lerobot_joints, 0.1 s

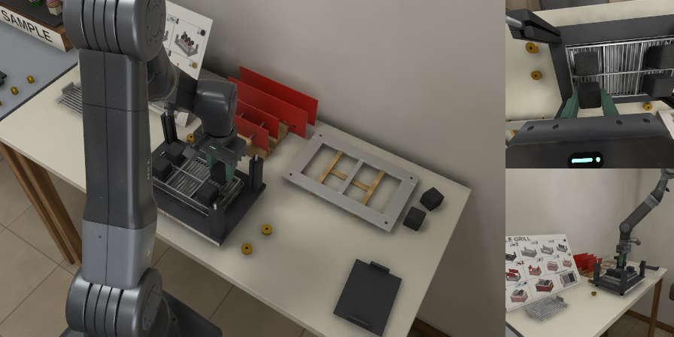R joints -21 35 105 0 40 21, 459 86 103, 1 0 -100, -1 100 0, 37. Torso joints 533. Base. Camera -95 -343 984, 53 33 -78, 55 -84 2
{"j1.pos": -21.4, "j2.pos": 35.0, "j3.pos": 104.8, "j4.pos": 0.0, "j5.pos": 39.8, "j6.pos": 21.0, "grip.pos": 34, "t1.pos": 532.6, "forward.pos": 0.0, "left.pos": 0.0, "turn_left.pos": 0.0}

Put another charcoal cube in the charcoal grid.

{"j1.pos": -21.4, "j2.pos": 36.5, "j3.pos": 105.1, "j4.pos": -0.1, "j5.pos": 38.0, "j6.pos": 20.5, "grip.pos": 25, "t1.pos": 532.6, "forward.pos": 0.0, "left.pos": 0.1, "turn_left.pos": 0.0}
